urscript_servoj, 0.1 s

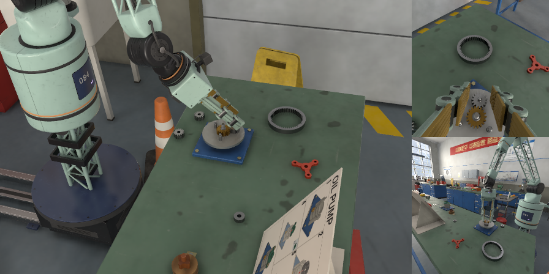R joints 32 41 120 -93 -34 -147, 758 -226 99, 50 35 -79, 56 -83 -1, 41. Torso joints 155. Camera 1037 -1242 952, -25 71 -66, 95 29 -5
servoj([0.5514, 0.7104, 2.0954, -1.6199, -0.5941, -2.5587])
rq_move(195)
set_torso([0.155])

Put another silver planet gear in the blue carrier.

servoj([0.5096, 0.6360, 2.1453, -1.6267, -0.4523, -2.2831])
rq_move(189)
